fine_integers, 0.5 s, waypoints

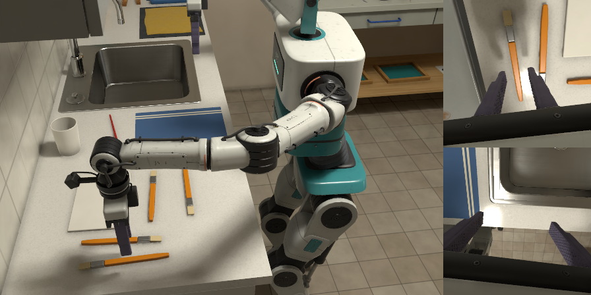R 386 -330 192, 0 1 -100, 0 -100 -1, 128. L 552 478 68, -1 0 -100, 13 -99 0, 42. Base. Camera 354 1242 923, -3 -79 -61, -100 4 0
38642,-32995,19225,-31347,-9,60,12800,55205,47783,6804,31325,1994,-220,4216,0,0,0

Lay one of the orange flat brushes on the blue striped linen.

38736,-33225,19290,-31414,2,2,12800,55291,47861,5973,31351,1990,-76,4217,-17,2,1
